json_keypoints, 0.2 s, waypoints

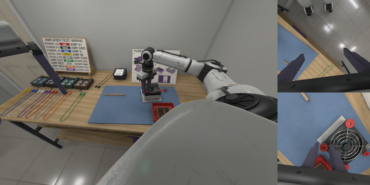R 428 -453 106, 0 0 -100, -9 -100 0, 34. L 441 15 363, 0 0 -100, 0 100 0, 128. Base. Head -47 43. Camera 127 -60 548, 50 -53 -68, -73 -69 0
{"right": {"points": [428.4, -452.1, 225.8, 430.6, -425.5, 105.7, 425.8, -479.5, 105.9]}, "left": {"points": [440.5, 15.3, 483.1, 440.5, 89.3, 363.1, 440.7, -58.7, 363.2]}, "base": [0.0, 0.0, 0.000], "head": [-0.812, 0.749]}

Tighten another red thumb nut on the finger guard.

{"right": {"points": [428.4, -452.0, 225.5, 429.1, -442.3, 105.4, 427.2, -462.5, 105.5]}, "left": {"points": [440.5, 15.4, 483.3, 440.5, 89.3, 363.2, 440.7, -58.7, 363.3]}}
